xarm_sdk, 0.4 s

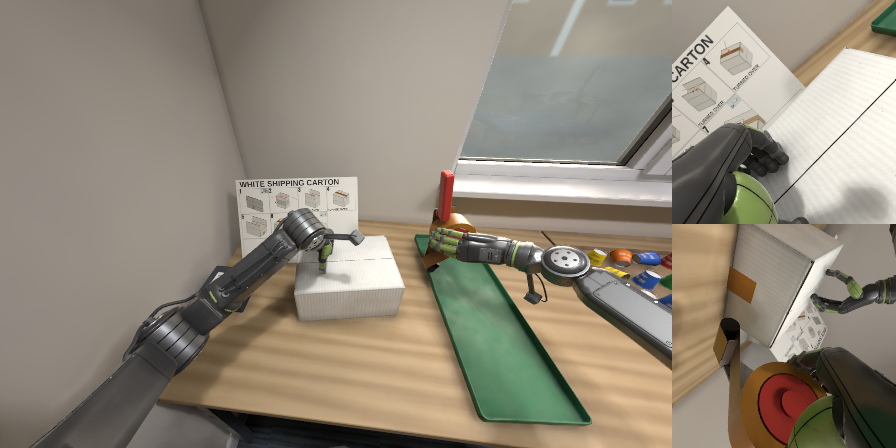R 546 -376 205, 97 -1 -24, -3 99 -16, 96, tips 16 -8 123, 22 112 121, 5 108 125, -12 105 123, -28 101 104. L 545 -17 148, 0 -1 -100, -97 23 0, 57, tips 15 -11 124, 20 -84 125, 4 -83 125, -12 -86 122, -28 -88 109. Base. Head -5 38. Camera 107 -11 616, 79 -6 -61, -8 -100 0
right.set_servo_cartesian([546.4, -376.3, 204.9, -146.1, 73.0, -145.8])
right.set_gripper_position(850)
right.move_thumb(15.7, -8.2, 123.4)
right.move_index(22.0, 112.2, 121.4)
right.move_middle(4.8, 108.3, 125.0)
right.move_ring(-11.8, 104.5, 122.8)
right.move_little(-28.3, 100.9, 104.3)
left.set_servo_cartesian([545.5, -17.3, 148.3, -179.8, -0.5, -103.5])
left.set_gripper_position(504)
left.move_thumb(14.8, -11.5, 123.8)
left.move_index(20.3, -84.2, 125.1)
left.move_middle(3.7, -82.6, 124.6)
left.move_ring(-12.4, -85.5, 121.8)
left.move_little(-27.5, -87.7, 109.3)
base.move(0.0, 0.0, 0.0)
head.move(-4.7, 37.8)

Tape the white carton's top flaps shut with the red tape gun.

right.set_servo_cartesian([546.6, -375.5, 205.9, -146.1, 73.1, -145.8])
right.set_gripper_position(782)
right.move_thumb(10.4, 10.8, 124.4)
right.move_index(19.0, 74.2, 128.4)
right.move_middle(4.6, 93.3, 126.0)
right.move_ring(-8.2, 96.4, 124.5)
right.move_little(-28.3, 100.8, 104.5)
left.set_servo_cartesian([556.7, -27.7, 136.3, -181.0, -0.1, -103.0])
left.set_gripper_position(536)
left.move_thumb(15.4, -9.8, 124.4)
left.move_index(20.5, -84.3, 125.3)
left.move_middle(3.8, -84.9, 125.5)
left.move_ring(-12.3, -85.7, 121.8)
base.move(-11.7, 14.7, -0.4)
head.move(-4.8, 37.8)
